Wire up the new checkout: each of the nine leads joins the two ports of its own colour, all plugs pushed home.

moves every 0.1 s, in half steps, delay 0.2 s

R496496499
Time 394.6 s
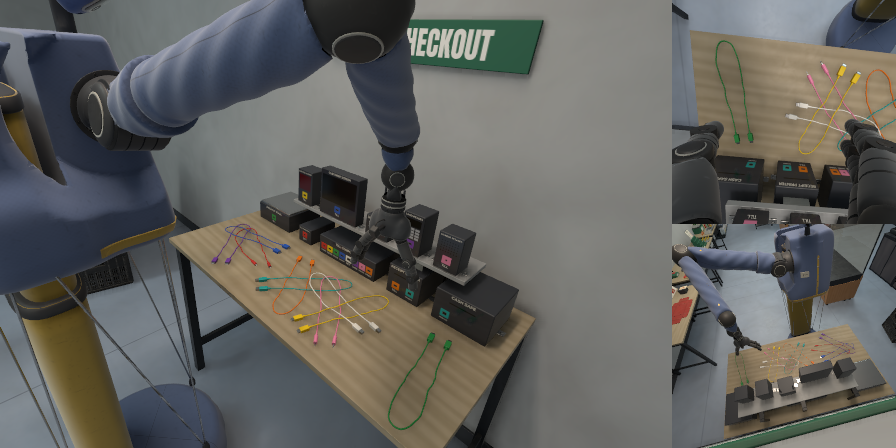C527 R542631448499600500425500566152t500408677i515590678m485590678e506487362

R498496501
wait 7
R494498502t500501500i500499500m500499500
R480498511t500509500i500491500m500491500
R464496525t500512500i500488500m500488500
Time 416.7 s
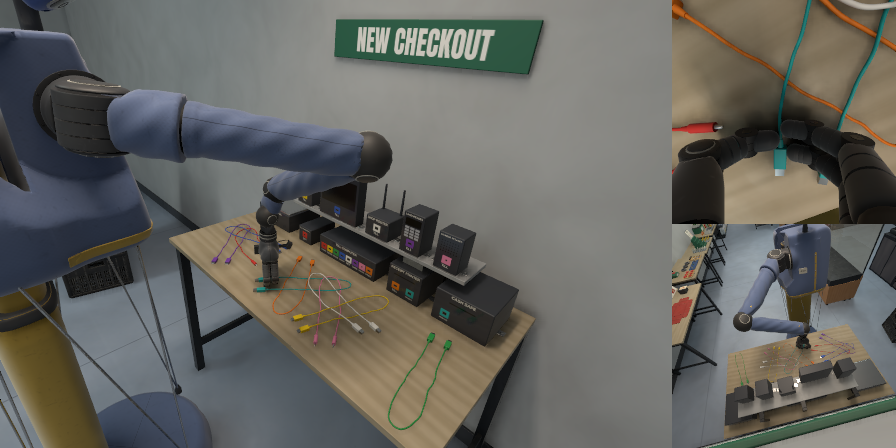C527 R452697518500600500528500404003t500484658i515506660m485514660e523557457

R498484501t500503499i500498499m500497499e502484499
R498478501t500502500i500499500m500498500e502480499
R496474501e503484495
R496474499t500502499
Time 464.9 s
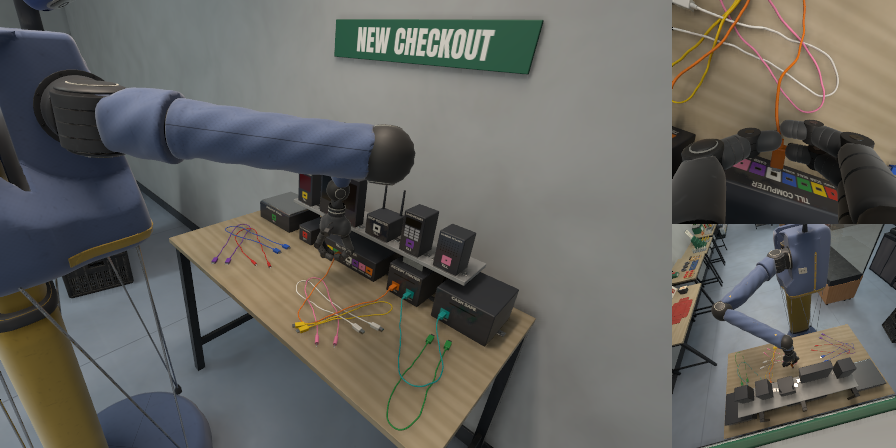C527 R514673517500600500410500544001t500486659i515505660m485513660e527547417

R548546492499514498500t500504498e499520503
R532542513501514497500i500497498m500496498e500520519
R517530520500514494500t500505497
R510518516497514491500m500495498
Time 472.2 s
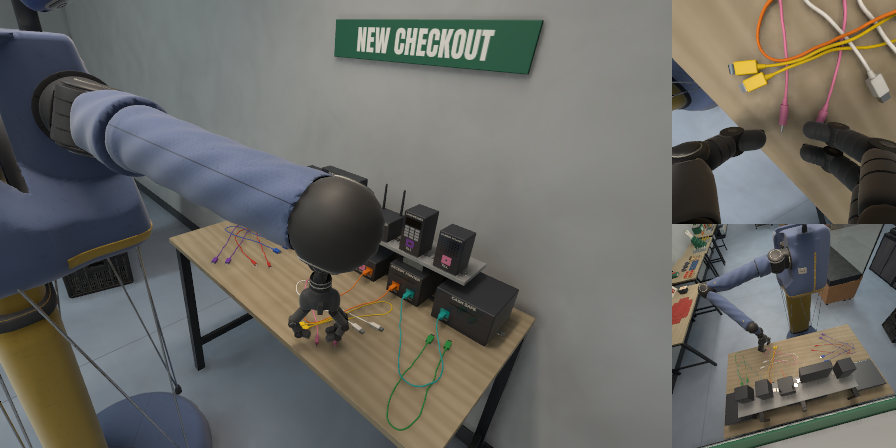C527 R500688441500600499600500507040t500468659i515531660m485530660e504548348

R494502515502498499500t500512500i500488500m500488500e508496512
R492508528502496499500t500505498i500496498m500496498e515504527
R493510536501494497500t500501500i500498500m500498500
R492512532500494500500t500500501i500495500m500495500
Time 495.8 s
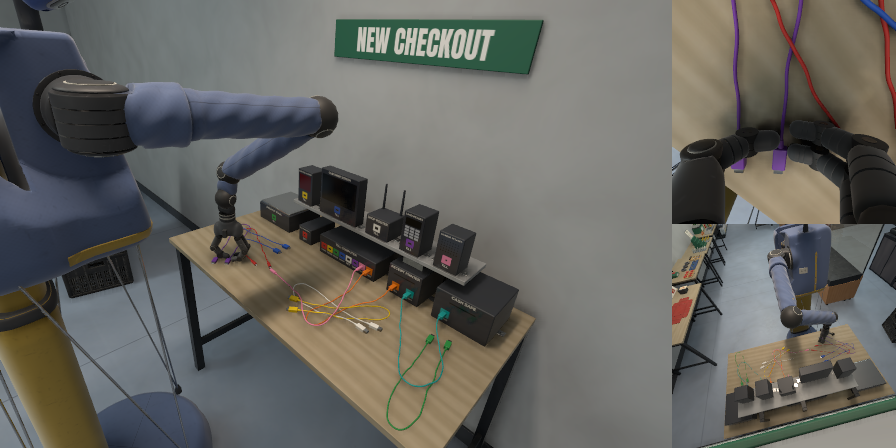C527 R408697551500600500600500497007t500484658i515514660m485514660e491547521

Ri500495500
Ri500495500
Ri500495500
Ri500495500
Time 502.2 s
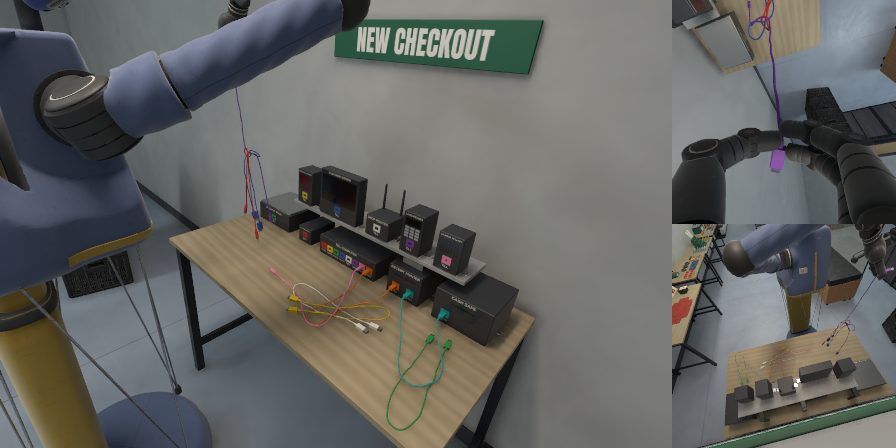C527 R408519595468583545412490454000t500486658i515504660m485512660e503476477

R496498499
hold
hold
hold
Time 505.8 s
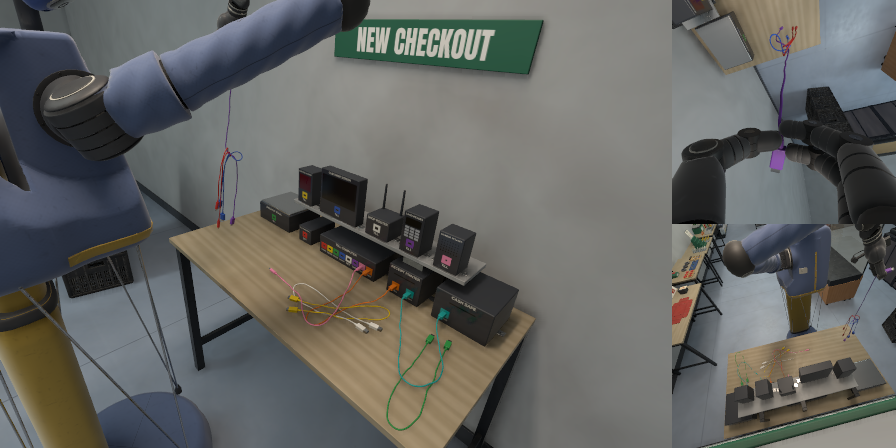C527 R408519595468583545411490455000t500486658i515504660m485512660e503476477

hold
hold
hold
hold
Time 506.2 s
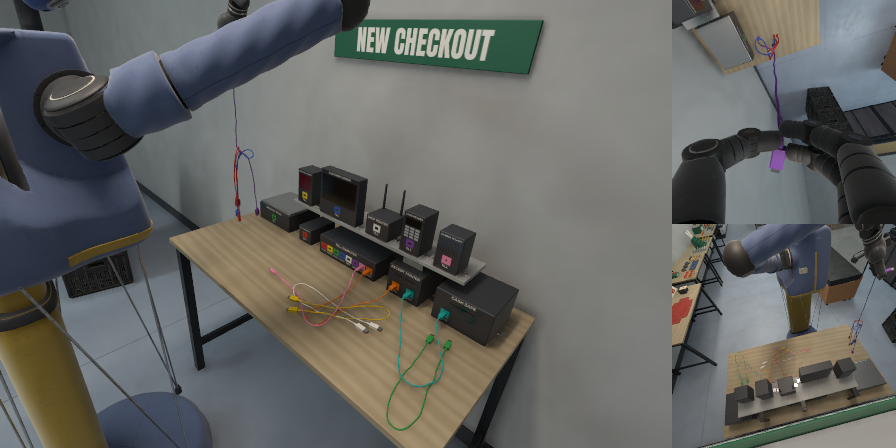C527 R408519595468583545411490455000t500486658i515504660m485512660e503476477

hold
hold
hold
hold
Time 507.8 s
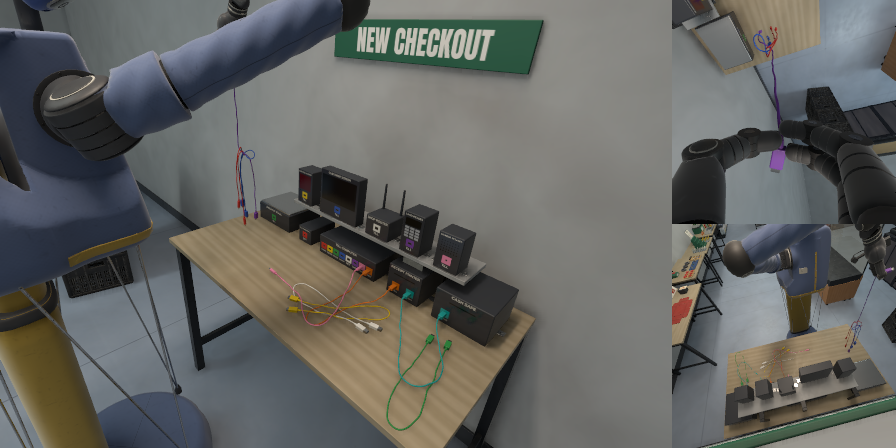C527 R408519595468583545411490455000t500486658i515504660m485512660e503476477

hold
hold
hold
hold
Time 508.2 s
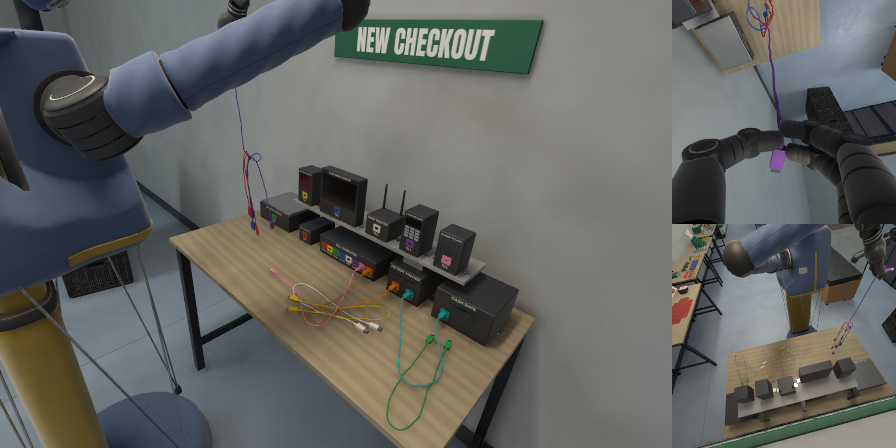C527 R408519595468583545411490455000t500486658i515504660m485512660e503476477

hold
hold
hold
hold
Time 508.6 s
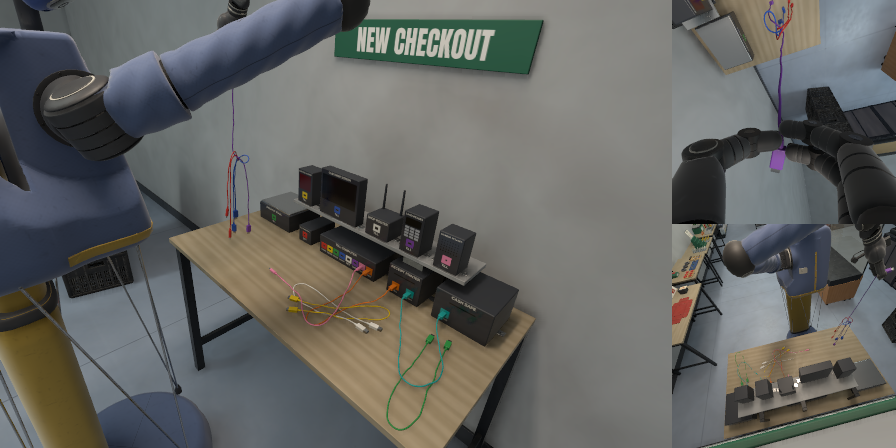C527 R408519595468583545411490455000t500486658i515504660m485512660e503476477

hold
hold
hold
hold
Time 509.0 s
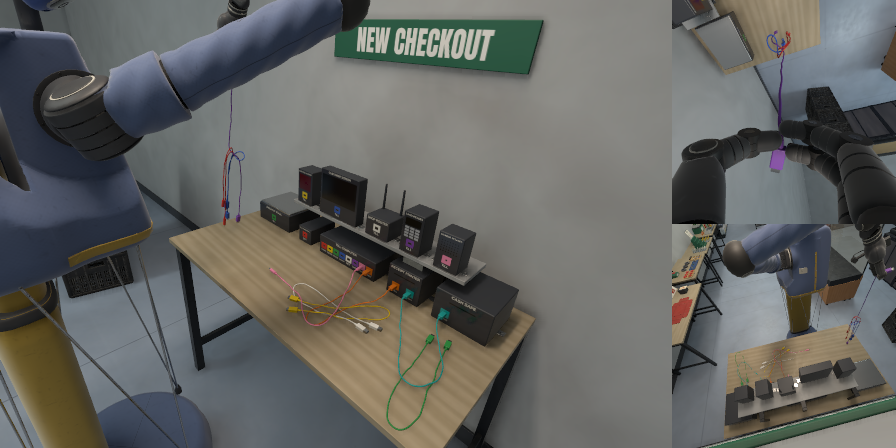C527 R408519595468583545411490455000t500486658i515504660m485512660e503476477

hold
hold
hold
hold
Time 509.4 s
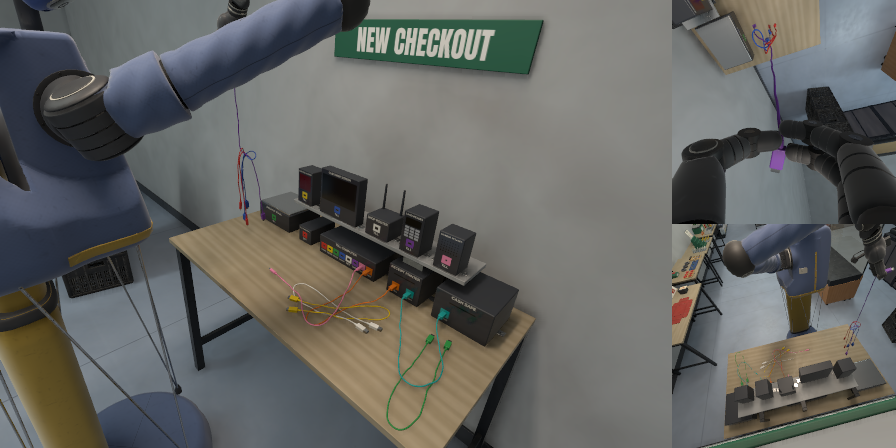C527 R408519595468583545411490455000t500486658i515504660m485512660e503476477

hold
hold
hold
hold
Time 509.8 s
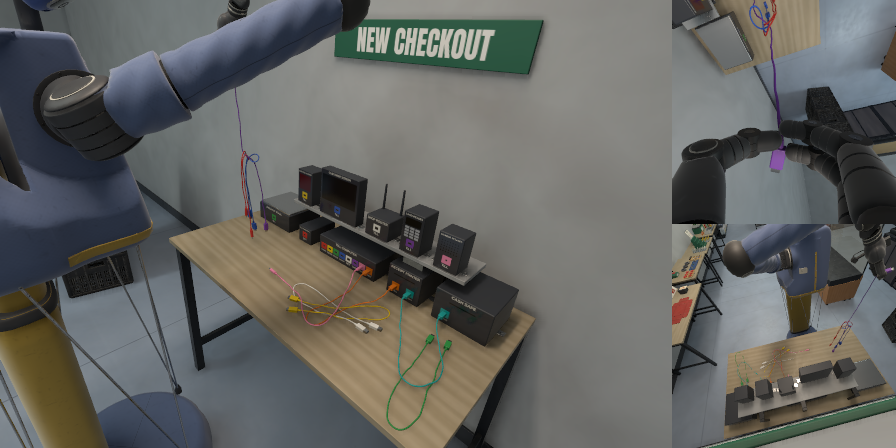C527 R408519595468583545411490455000t500486658i515504660m485512660e503476477

hold
hold
hold
hold
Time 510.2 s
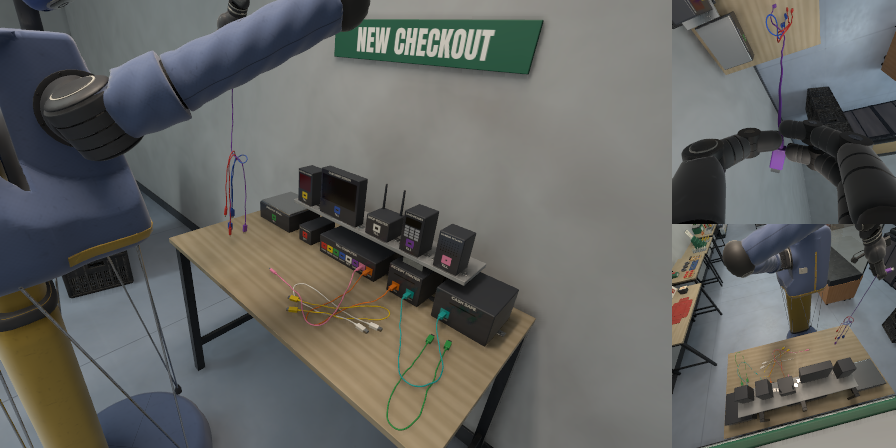C527 R408519595468583545411490455000t500486658i515504660m485512660e503476477

hold
hold
hold
hold
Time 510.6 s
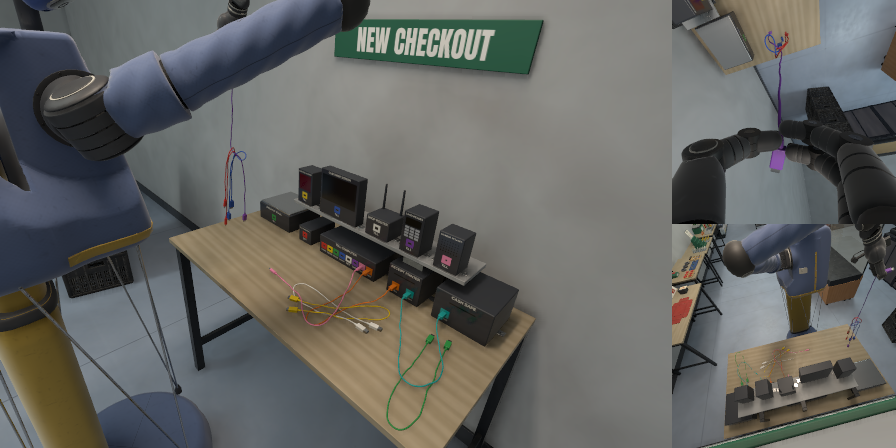C527 R408519595468583545411490455000t500486658i515504660m485512660e503476477

hold
hold
hold
hold
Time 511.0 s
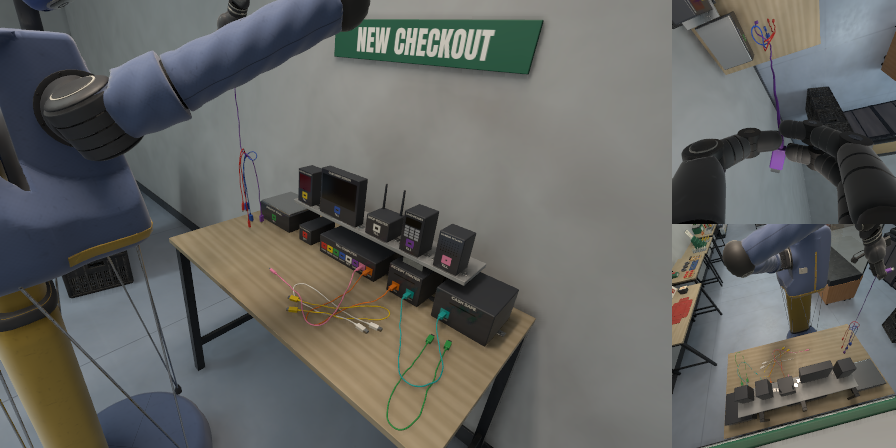C527 R408519595468583545411490455000t500486658i515504660m485512660e503476477

hold
hold
hold
hold
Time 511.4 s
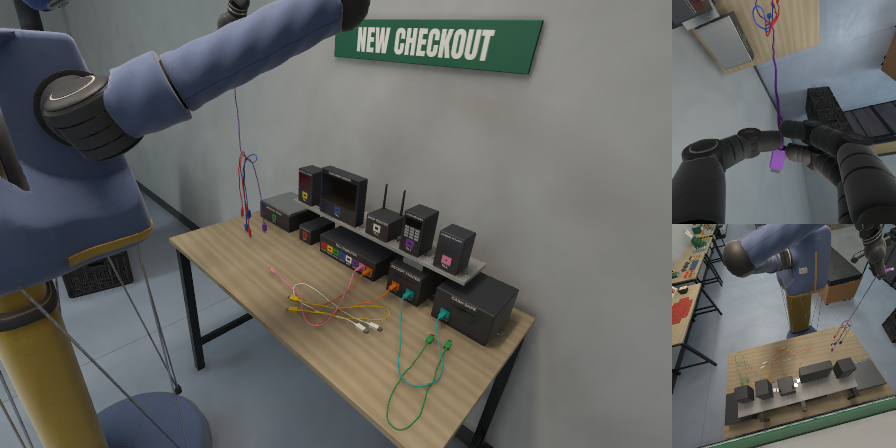C527 R408519595468583545411490455000t500486658i515504660m485512660e503476477

hold
hold
hold
hold
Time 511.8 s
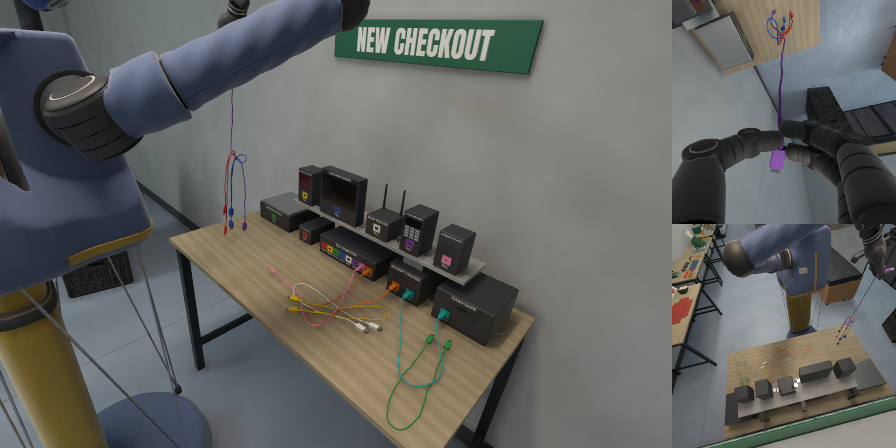C527 R408519595468583545411490455000t500486658i515504660m485512660e503476477

hold
hold
hold
hold
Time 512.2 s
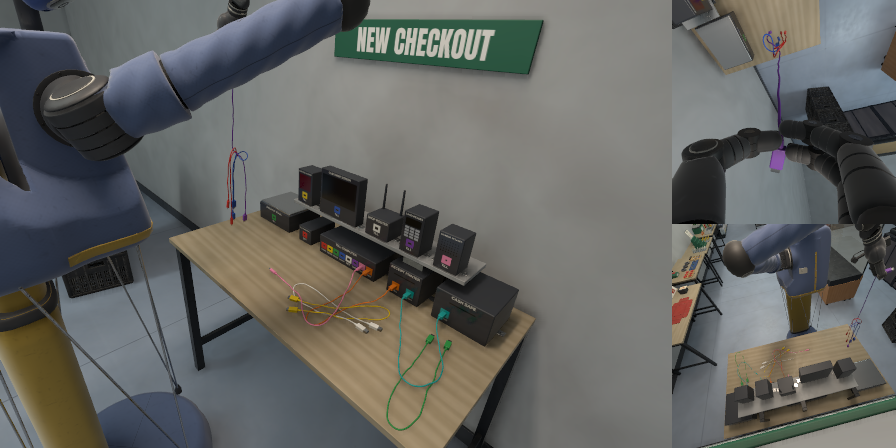C527 R408519595468583545411490455000t500486658i515504660m485512660e503476477

hold
hold
hold
hold
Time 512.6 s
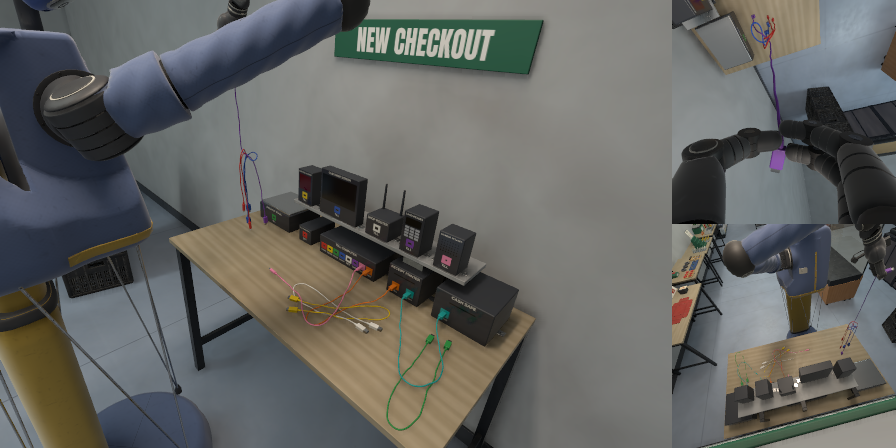C527 R408519595468583545411490455000t500486658i515504660m485512660e503476477

hold
hold
hold
hold
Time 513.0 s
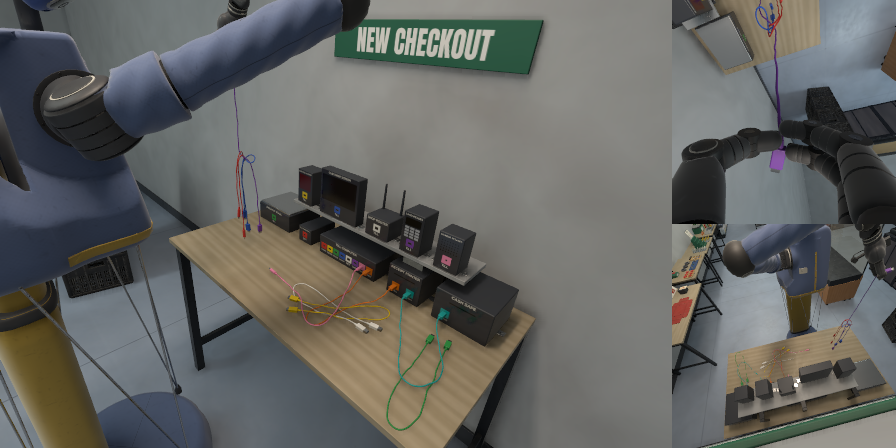C527 R408519595468583545411490455000t500486658i515504660m485512660e503476477

hold
hold
hold
hold
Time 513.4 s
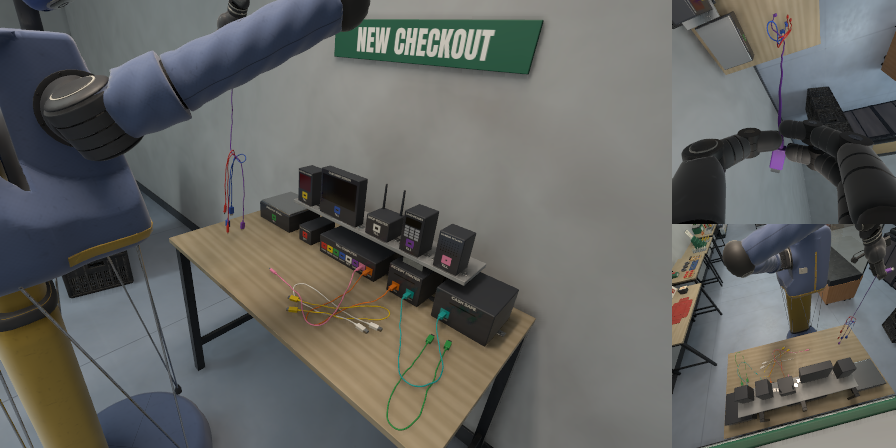C527 R408519595468583545411490455000t500486658i515504660m485512660e503476477

hold
hold
hold
hold
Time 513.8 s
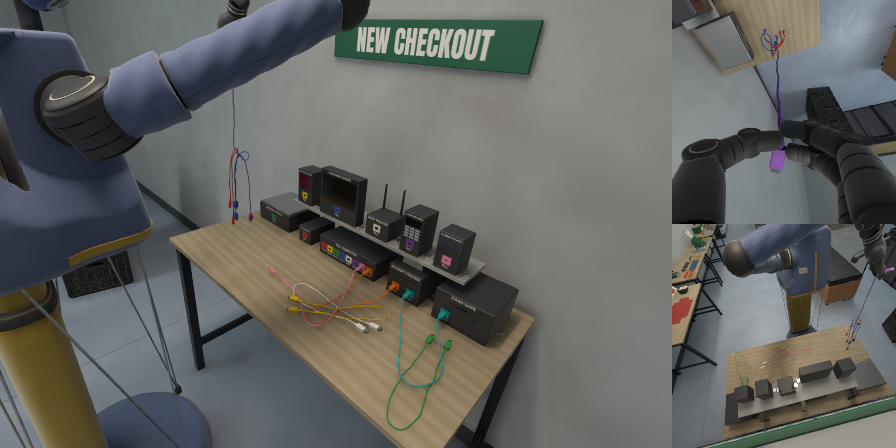C527 R408519595468583545411490455000t500486658i515504660m485512660e503476477

hold
hold
R489508504
R484522508500498500500e501510508
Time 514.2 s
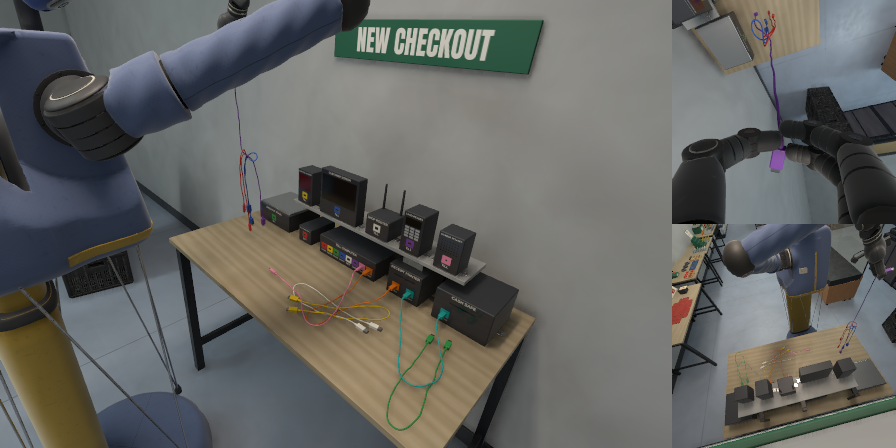C527 R408519595468583545411490455000t500486658i515504660m485512660e503476477

R475538513
R469550515
R468570511
R472588505
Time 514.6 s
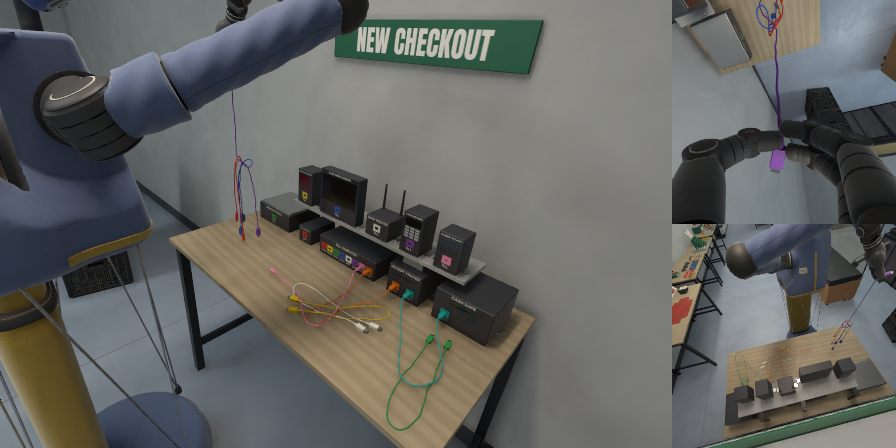C527 R404527597467583545412490454000t500486658i515504659m485512660e502479481

R487594494499500498500e522552508
R503594478497500497500e525550494
R518588466494500496500e525544485
R527586459492500494500t500504498i500498499e523540482
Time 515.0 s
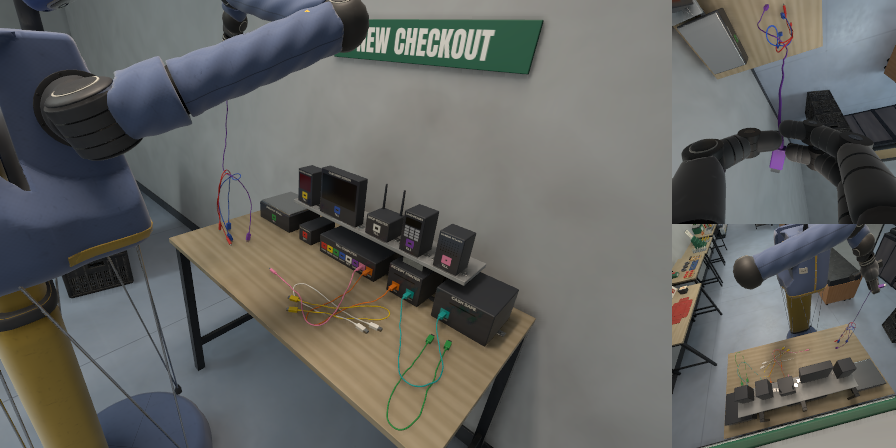C527 R401547596468584544412491454000t500486658i515504659m485512660e505489484

R530580458491500492500m500496499e524536477
R533582455489500493500i500499499m500497499e523536475
R537576454489500493500t500503499
R539574453489500493500
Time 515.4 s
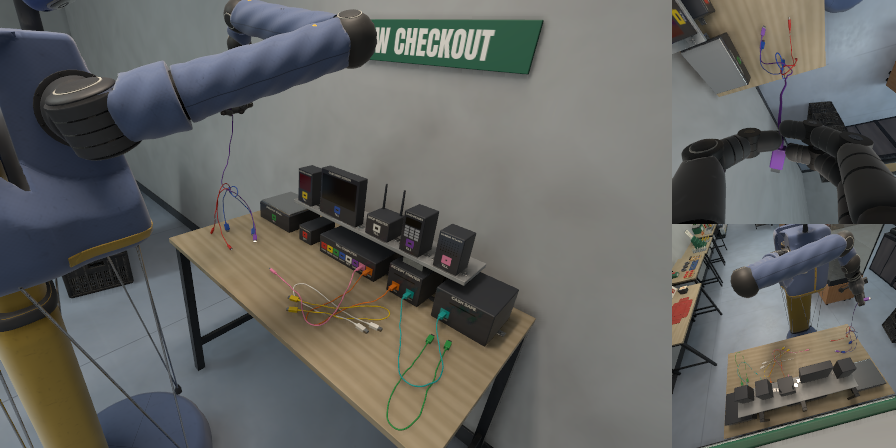C527 R409566587472588539411492455000t500486658i515504660m485513660e510497480

R540576451489500493500i500499499
R541572453491500492500
R544572449491500491500e520528464
R544570449489500493500e520526459
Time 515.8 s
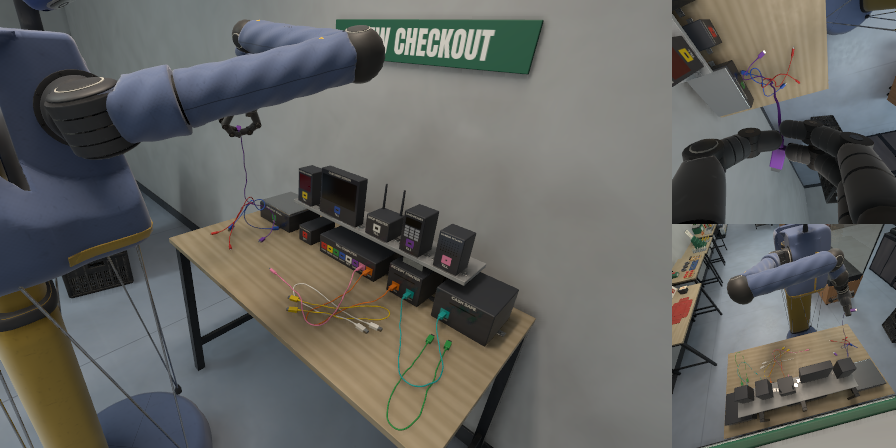C527 R419583576476592532411493455000t500486659i515504660m485513660e515505473

R544568449489500493500
R546568449491500492500
R548570448491500492500
R547568446491500492500
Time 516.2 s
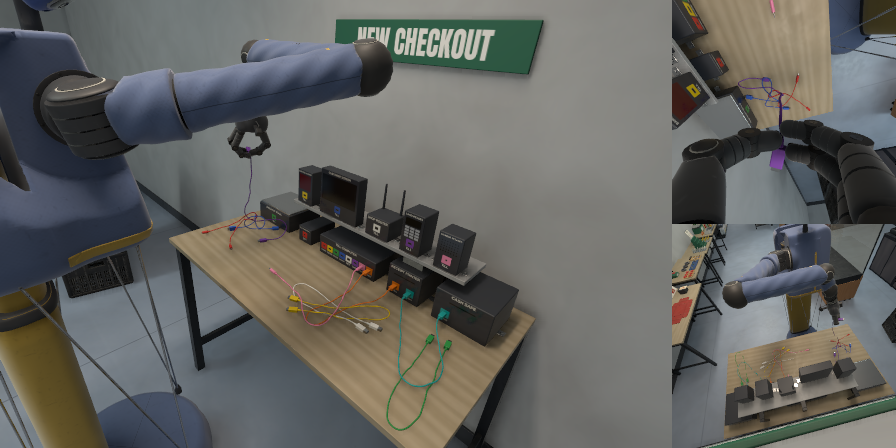C527 R429598565481595526411494455000t500486659i515504660m485513660e519511465

R545570447491500492500
R545568451491500492500e513530462
R543570452489500493500e513532464
R542572454489500493500e510514467
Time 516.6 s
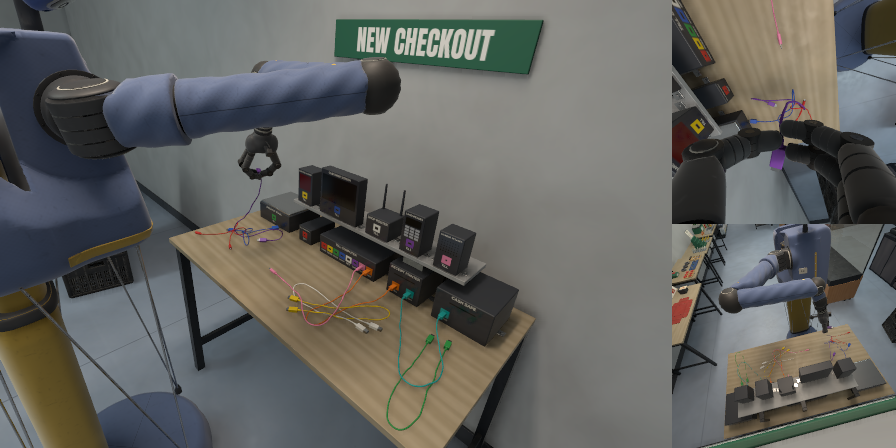C527 R440614554485597520411496455000t500486659i515505660m485513660e523518457

R532566464491502492500e504496482
R525558473493502492500i500498499e502500493
R515544482494500494500t500504498m500496498e502512499
R510534486t500503499e501518497
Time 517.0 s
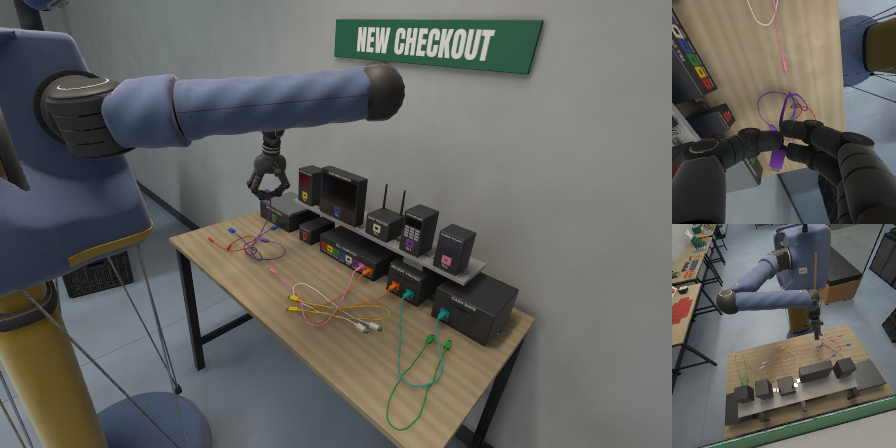C527 R449629545490598514410497456000t500486659i515504660m485513660e524520453

R506520492497500497500m500497499
R501510496t500502499
hold
hold
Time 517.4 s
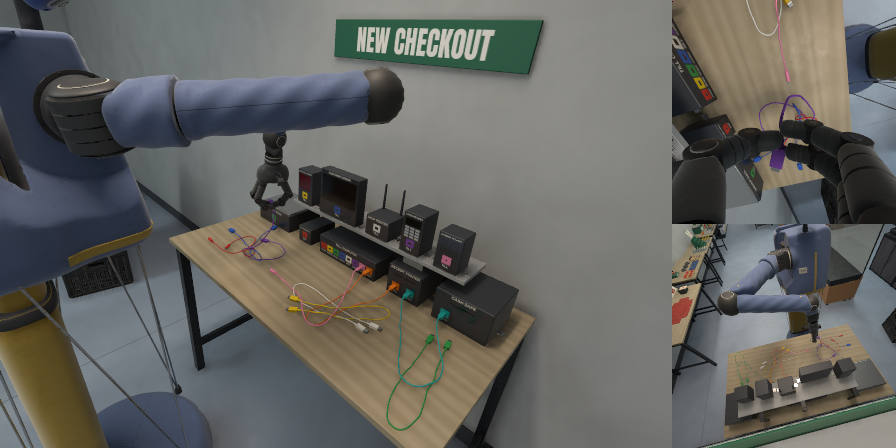C527 R451635543492599512410498456000t500486659i515504660m485513661e524522454

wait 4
R497496499
hold
hold
hold
R485494507503500501500
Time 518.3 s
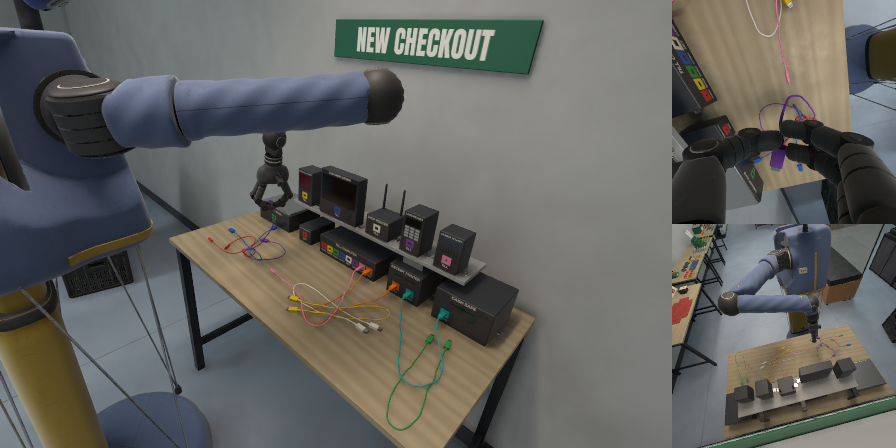C527 R451635543492599512410498456000t500486659i515504660m485513661e524522454

R473492515503500503500
R460488524506500504500
R448484532506500504500
R432480542508500506500e487502544
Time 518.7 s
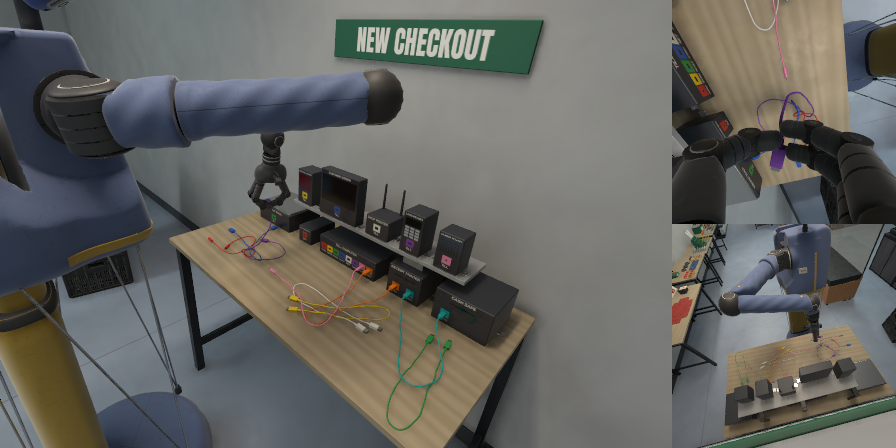C527 R446634546490598514410497456000t500486659i515504660m485513661e524523456

R418478551510500505500e485500556
R411480555511500507500e482506561
R412488557509500508500e480514566
R417498560509500508500t500503498e481524563
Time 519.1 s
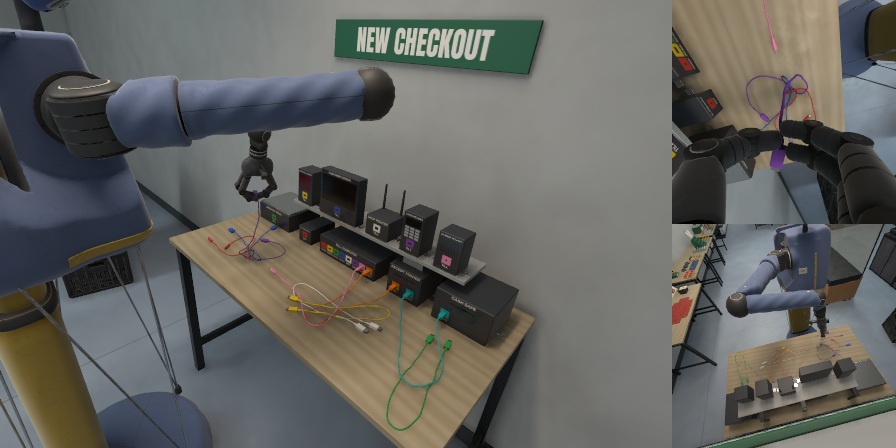C527 R430630557486597520410496456000t500486659i515504660m485513661e520523470

R418506563511500509500e480530559
R418516563511500509500
R422524564513500508500i500498499m500496498
R427530565513500508500t500504498i500497499
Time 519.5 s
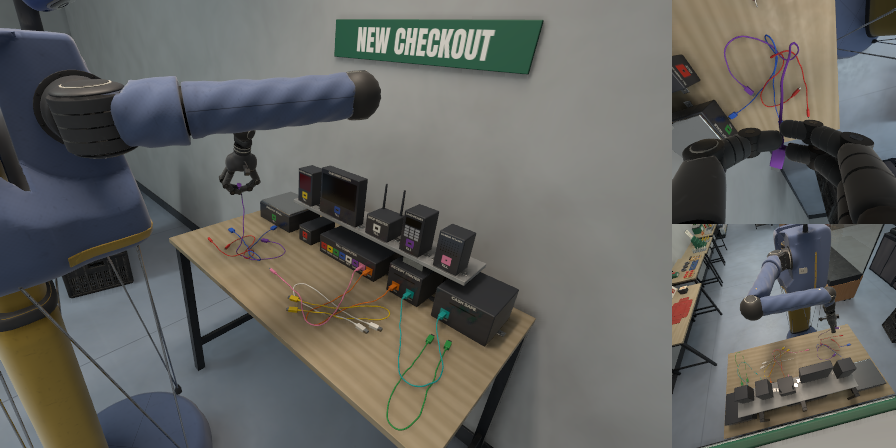C527 R412631570480594526411494456000t500486659i515504660m485513661e514528486

R428536562513500508500m500495498e478560547
R430542561514500510500t500505497i500497498
R432546561514500510500i500497498
R434550560516500509500e475576532
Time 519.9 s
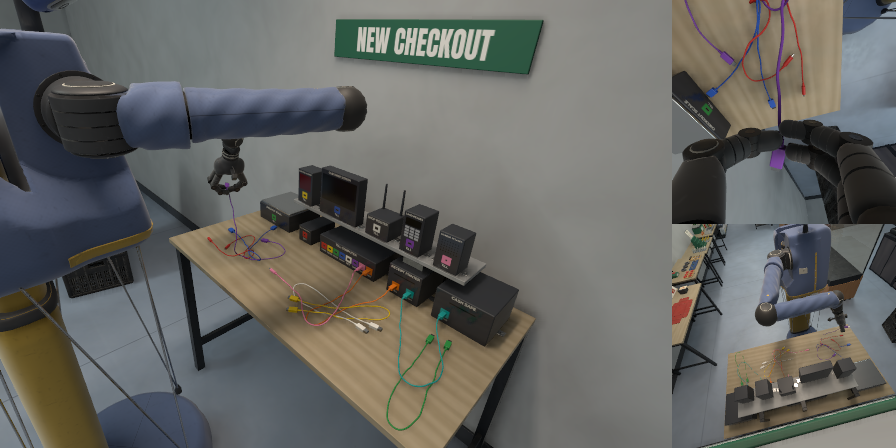C527 R396639584474590534411492455000t500486659i515504660m485512661e507540499

R436554561515500508500m500495497
R437558559513500508500
R437560559511500507500
R436552561508500506500e458564539
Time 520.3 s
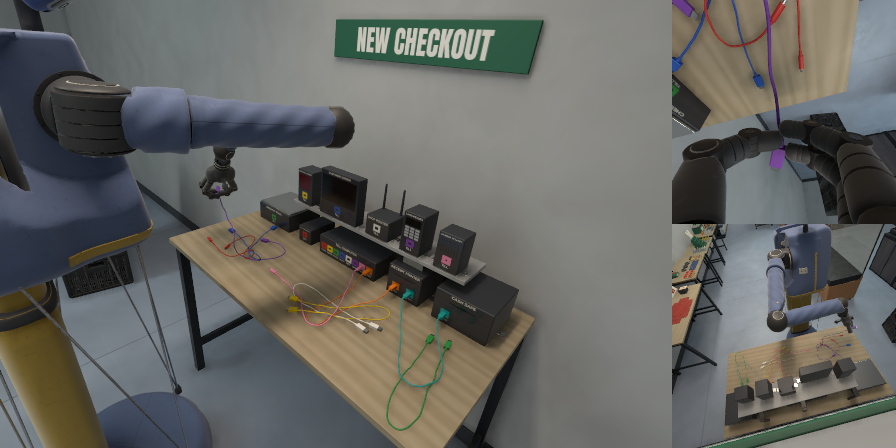C527 R382651598469585542412490454000t500487659i515503660m485512661e500555508

R433546565e449550551
R431534570504502501500e441540558
R429524572504502501500e439532558
R427512573e436522560
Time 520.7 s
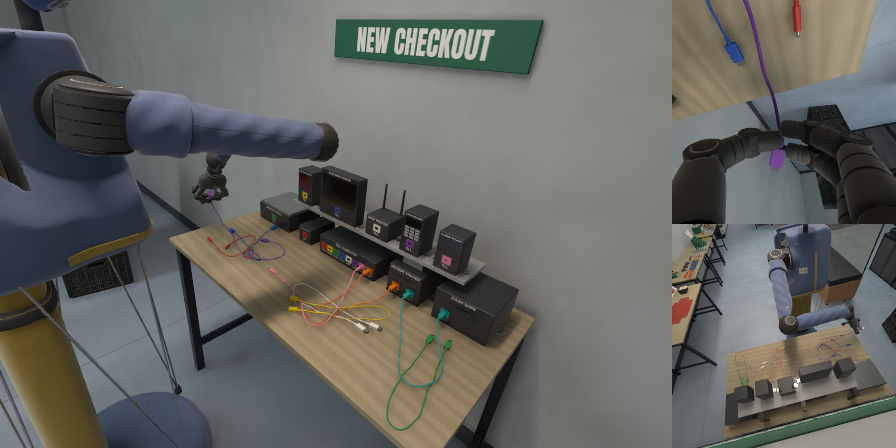C527 R368661612467583545412489454000t500487659i515503659m485512661e488566519

R431506572503500501500e435516558
R439498565
R449498551
R460496539504500501500
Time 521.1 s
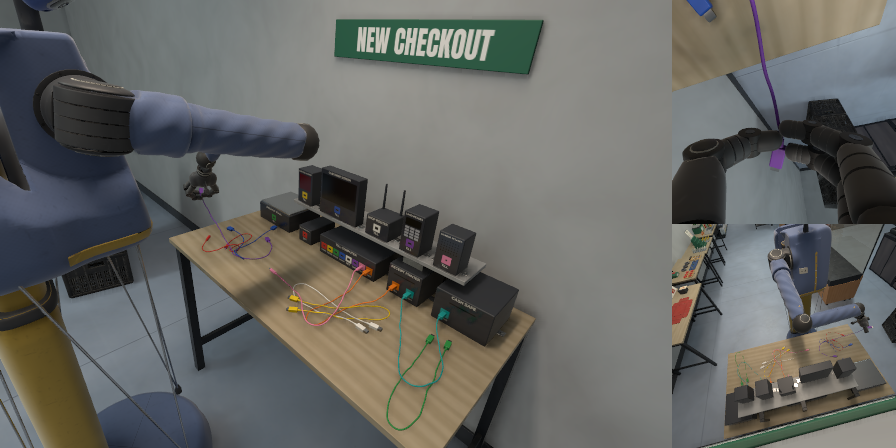C527 R353663627466582546412489454000t500487659i515503659m485512661e474569532

R470498529m500495498
R481498519t500504498i500498499m500496498
R489498510t500503499i500499500m500497499
R495498504
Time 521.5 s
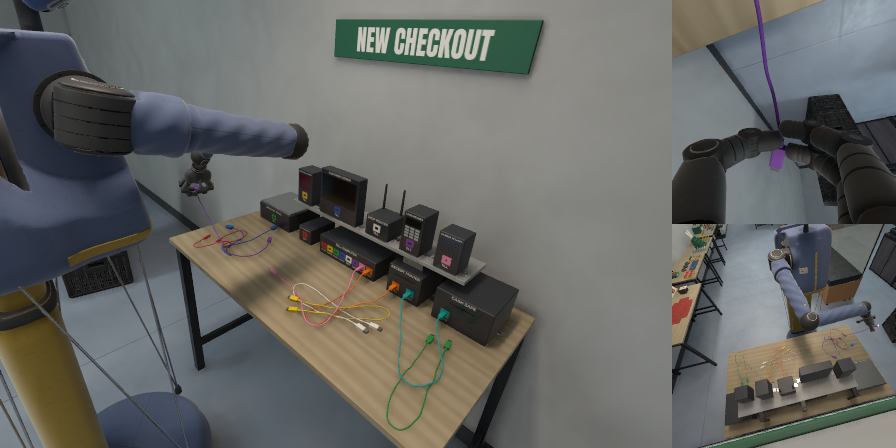C527 R346662634466581547412490454000t500487659i515503659m485512661e467571537

hold
hold
hold
hold
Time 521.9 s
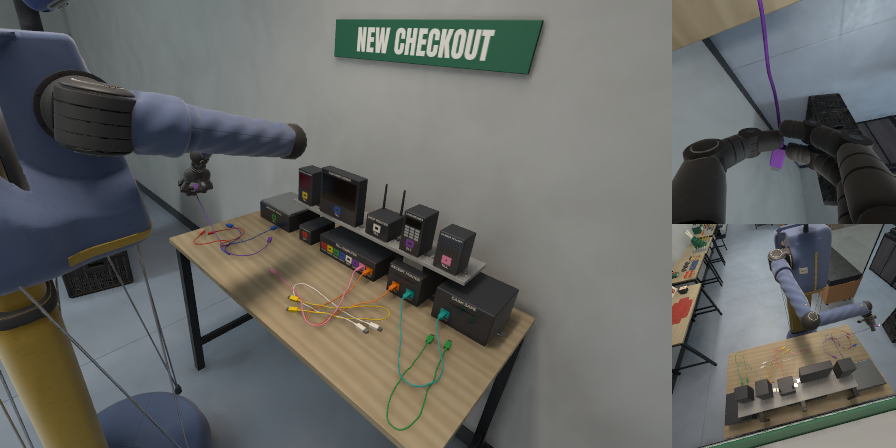C527 R346662635466581547412490454000t500487659i515504660m485513661e467571537

R499500498
hold
hold
hold
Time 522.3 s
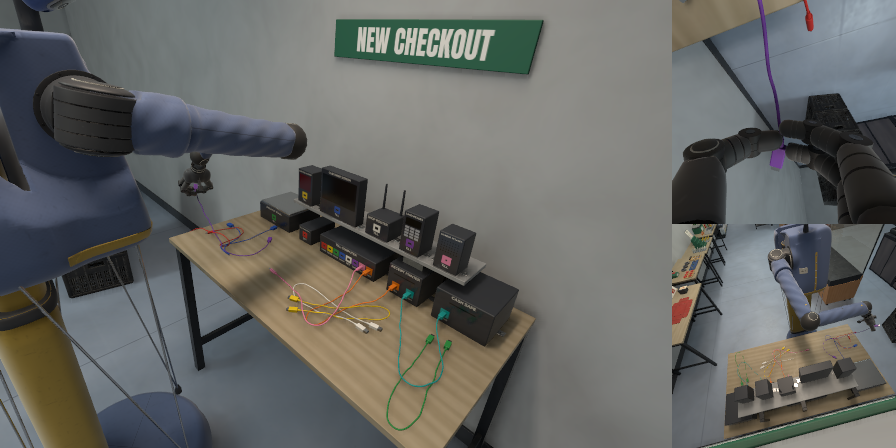C527 R346662634466581548412490454000t500487659i515504660m485513661e467571537

hold
hold
hold
hold
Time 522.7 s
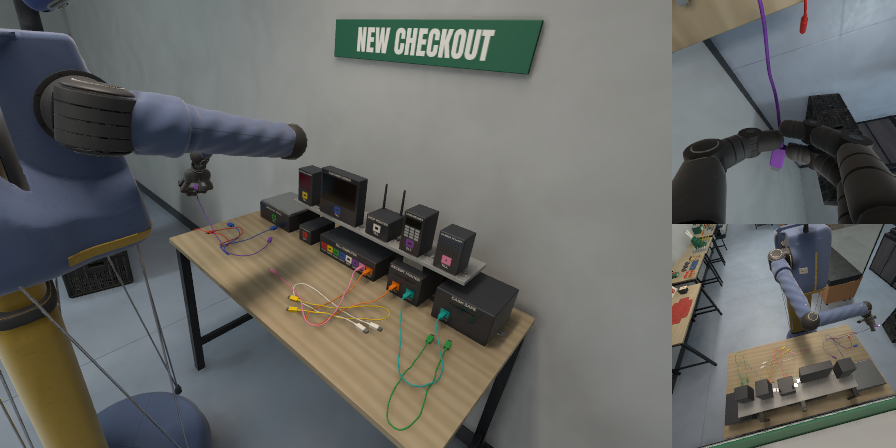C527 R346662634466581548412490454000t500487659i515504660m485513661e467571537

hold
hold
hold
R516498497489510499500
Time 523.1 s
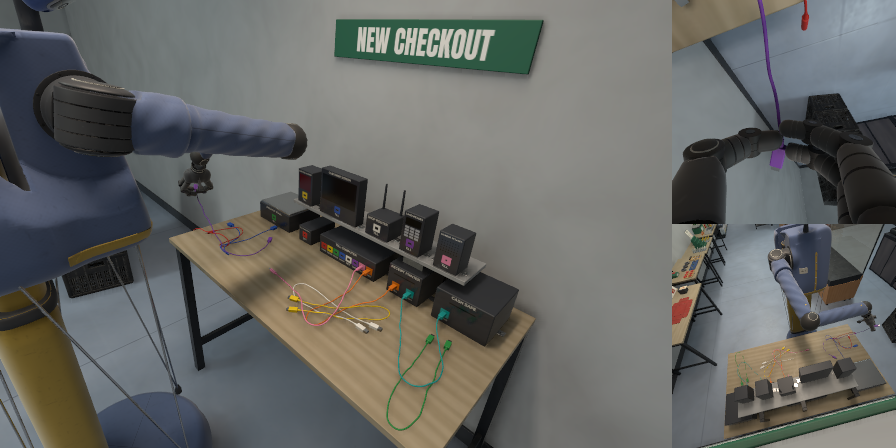C527 R346662634466581548412490454000t500487659i515504660m485513661e467571537

R537498496479518501500
R551498496477522501500i500498499m500496498e506482500
R561502494477522499500e508480499
R563508494478522499500e504484501
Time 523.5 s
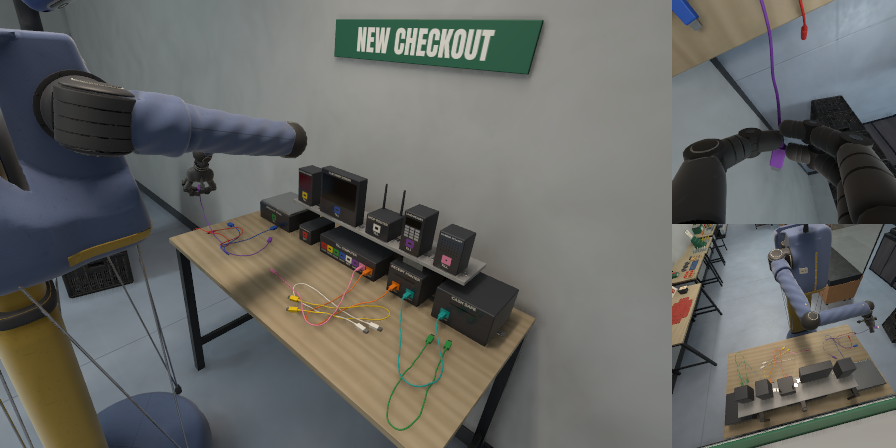C527 R353663634470586541408484465000t500487659i515504660m485513661e468569537

R561516492478524497500e499494503
R557524494478524497500t500504498e493502504
R553532495478524497500t500503498
R553534495480524496500
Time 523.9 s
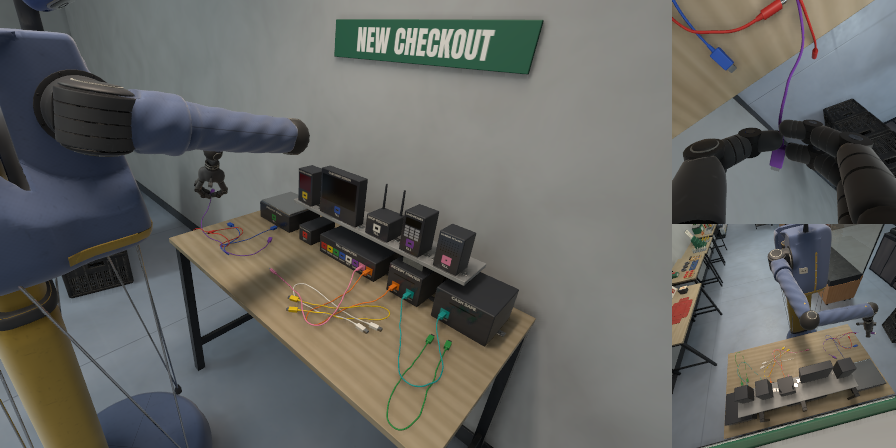C527 R367667632477592531403481484000t500487659i515504660m485513661e469567537

R551534496479524494500
R551536496479524494500
R549536494480524492500
R551538494482526491500
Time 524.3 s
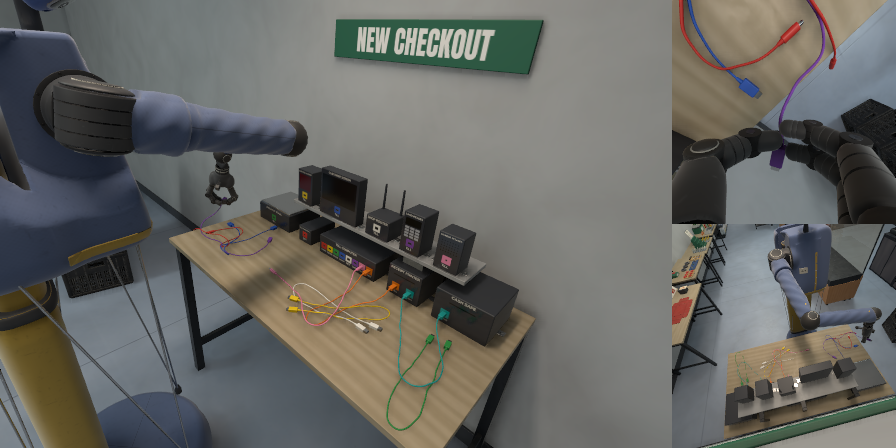C527 R379675631484597520402483505000t500487659i515504660m485513661e466569538

R551538494482526491500
R551538494482526491500
R549538496482526491500e470504518
R551538496484526489500e470484523
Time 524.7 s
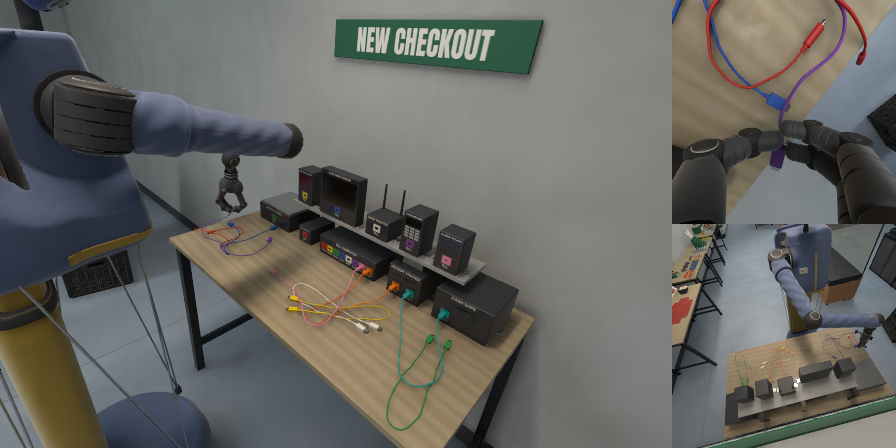C527 R391684630493599509404491526000t500487659i515504660m485513661e462571540

R547536497485524488500e465484527
R527530497491514492500t500504498e473502515
R508526497t500503498e485512505
R499520498t500503499
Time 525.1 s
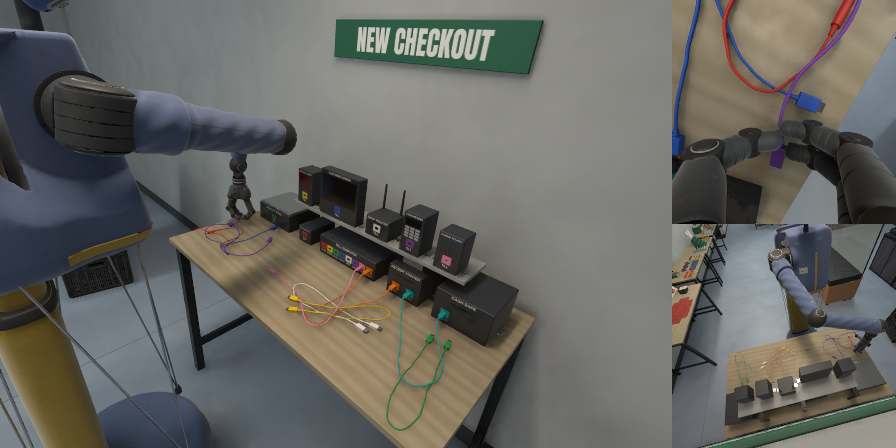C527 R401692629500600499409500542000t500487659i515504660m485513661e457570544

R497516499
R497510499
R497506499
hold
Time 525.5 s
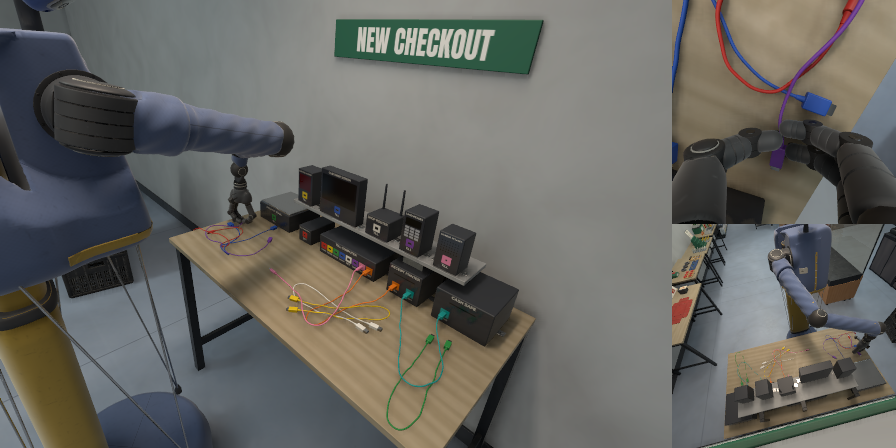C527 R401696629500600499409500542000t500487659i515504660m485513661e455572544

hold
R500498500
R499496498t500498499i500505500m500502499
Rt500488501i500518500m500511499
